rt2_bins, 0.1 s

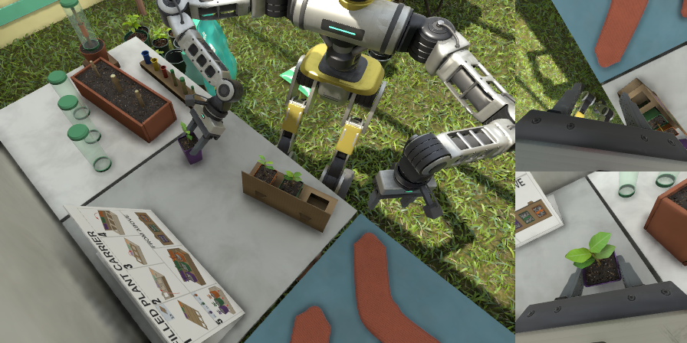R 481 -298 76, 59 -39 -71, -55 -83 0, 55. L 468 273 171, 0 0 -100, 51 -86 0, 70. Base. Camera 913 144 882, -46 -23 -86, -45 90 0

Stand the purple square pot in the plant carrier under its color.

0 127 131 136 128 128 130 142 128 128 128 128 128 128 92 128 128 128
